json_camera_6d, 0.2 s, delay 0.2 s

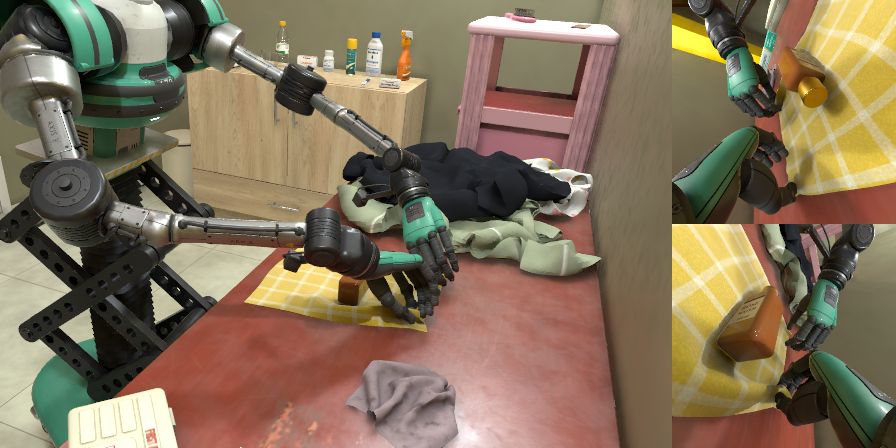R 119 144 850, 47 87 18, 54 -44 72, 0, tips 16 43 121, 21 58 124, 4 59 124, -13 57 121, -28 59 109. L 181 91 975, 47 86 19, 21 -32 92, 38, tips 13 -25 123, 21 -78 125, 4 -78 125, -13 -76 122, -27 -78 109. Base. Camera 1234, 5 -91 -42
{"right": {"position": [0.119, 0.144, 0.850], "rotation": [-0.700, 0.240, 0.673, 0.540, -0.439, 0.718], "gripper": 0.000, "thumb": [0.016, 0.043, 0.121], "index": [0.021, 0.058, 0.124], "middle": [0.004, 0.059, 0.124], "ring": [-0.013, 0.057, 0.121], "little": [-0.028, 0.059, 0.109]}, "left": {"position": [0.181, 0.091, 0.975], "rotation": [-0.858, 0.389, 0.335, 0.213, -0.323, 0.922], "gripper": 0.038, "thumb": [0.013, -0.025, 0.123], "index": [0.021, -0.078, 0.125], "middle": [0.004, -0.078, 0.125], "ring": [-0.013, -0.076, 0.122], "little": [-0.027, -0.078, 0.109]}, "base": [0.000, 0.000, 0.000]}

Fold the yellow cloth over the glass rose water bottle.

{"right": {"position": [0.120, 0.145, 0.850], "rotation": [-0.701, 0.239, 0.672, 0.540, -0.437, 0.719], "gripper": 0.000, "thumb": [0.016, 0.048, 0.119], "index": [0.021, 0.054, 0.123], "middle": [0.004, 0.058, 0.123], "ring": [-0.013, 0.055, 0.121], "little": [-0.028, 0.058, 0.109]}, "left": {"position": [0.179, 0.097, 0.975], "rotation": [-0.859, 0.387, 0.335, 0.219, -0.313, 0.924], "gripper": 0.023, "thumb": [0.016, -0.033, 0.122], "index": [0.021, -0.069, 0.124], "middle": [0.004, -0.071, 0.124], "ring": [-0.013, -0.069, 0.122], "little": [-0.027, -0.071, 0.109]}, "base": [0.000, 0.000, 0.000]}
